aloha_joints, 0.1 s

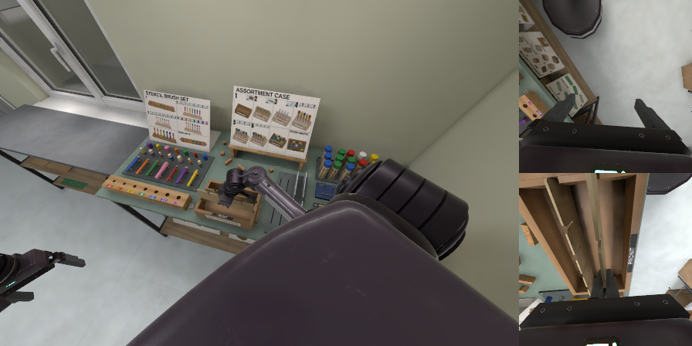R joints -1 8 -1 92 -49 -64 17, 484 -167 916, 29 20 -94, -56 83 0, 2. L joints 95 55 -113 86 -71 4 122, 510 343 1067, 0 0 -100, 0 100 0, 110. Torso joints 931. Base. Head -41 54. Camera 111 -46 1632, 44 -38 -81, -65 -76 0
[1.663, 0.952, -1.973, 1.508, -1.246, 0.075, 2.128, 1.00, -0.016, 0.141, -0.011, 1.606, -0.852, -1.124, 0.293, 0.02, 0.931, 0.000, 0.000, 0.000, -0.711, 0.948]

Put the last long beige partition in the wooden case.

[1.663, 0.952, -1.973, 1.507, -1.246, 0.075, 2.128, 1.00, -0.026, 0.164, -0.035, 1.587, -0.811, -1.090, 0.276, 0.00, 0.931, 0.000, 0.000, 0.000, -0.710, 0.948]
